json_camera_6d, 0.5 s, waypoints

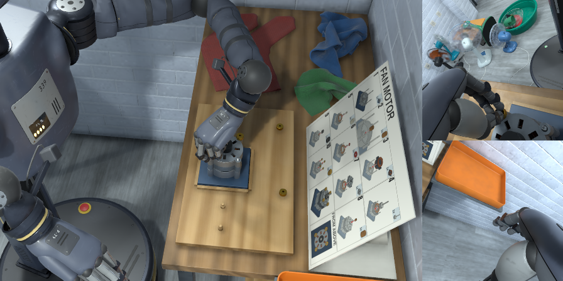R -197 213 821, 0 63 78, 92 30 -24, 96, tips 15 -12 123, 21 106 124, 4 106 125, -13 107 122, -28 104 102. L -1 28 1173, 0 63 78, 80 -47 38, 0, tips 17 -40 123, 24 -53 125, 5 -53 124, -10 -43 57, -22 -42 51. Camera 1049, 0 -63 -78
{"right": {"position": [-0.197, 0.213, 0.821], "rotation": [0.381, -0.718, 0.582, 0.924, 0.295, -0.242], "gripper": 0.096, "thumb": [0.015, -0.012, 0.123], "index": [0.021, 0.106, 0.124], "middle": [0.004, 0.106, 0.125], "ring": [-0.013, 0.107, 0.122], "little": [-0.028, 0.104, 0.102]}, "left": {"position": [-0.001, 0.028, 1.173], "rotation": [-0.599, -0.619, 0.507, 0.800, -0.466, 0.377], "gripper": 0.000, "thumb": [0.017, -0.040, 0.123], "index": [0.024, -0.053, 0.125], "middle": [0.005, -0.053, 0.124], "ring": [-0.010, -0.043, 0.057], "little": [-0.022, -0.042, 0.051]}}

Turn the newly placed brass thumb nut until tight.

{"right": {"position": [-0.196, 0.213, 0.822], "rotation": [0.382, -0.717, 0.583, 0.924, 0.297, -0.241], "gripper": 0.096, "thumb": [0.015, -0.012, 0.123], "index": [0.021, 0.106, 0.124], "middle": [0.004, 0.106, 0.125], "ring": [-0.013, 0.107, 0.122], "little": [-0.028, 0.104, 0.102]}, "left": {"position": [-0.001, 0.026, 1.172], "rotation": [-0.665, -0.581, 0.469, 0.747, -0.520, 0.414], "gripper": 0.000, "thumb": [0.018, -0.062, 0.113], "index": [0.021, -0.042, 0.120], "middle": [0.005, -0.045, 0.119], "ring": [-0.010, -0.043, 0.056], "little": [-0.022, -0.042, 0.052]}}
